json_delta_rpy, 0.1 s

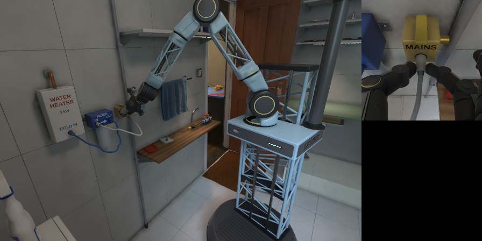R 535 -609 1107, 19 -79 -59, -98 -21 -2, 12, tips 0 -20 175, 30 95 177, 0 15 177, -30 94 176. Base. Camera 914 478 1467, -55 -75 -36, -80 60 -4

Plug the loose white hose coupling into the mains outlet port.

{"arm": {"grip": 0.11, "thumb": {"thumb_x": 0.0, "thumb_y": -2.4, "thumb_z": -0.4}, "middle": {"middle_x": 0.0, "middle_y": 1.9, "middle_z": -0.3}}}
